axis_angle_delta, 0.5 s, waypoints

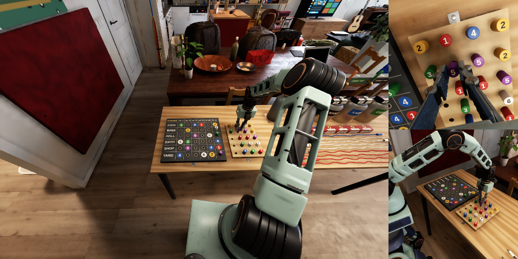R 601 -89 869, 0 -1 -100, 15 -99 0, 21. Base. Camera -3 144 1535, 64 8 -77, 12 -99 0

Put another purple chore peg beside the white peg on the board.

position: 1.9 7.7 4.0; rotation: -0.15 0.72 0.68 0.8; gripper: 1.2
base: 0.0 0.0 0.0
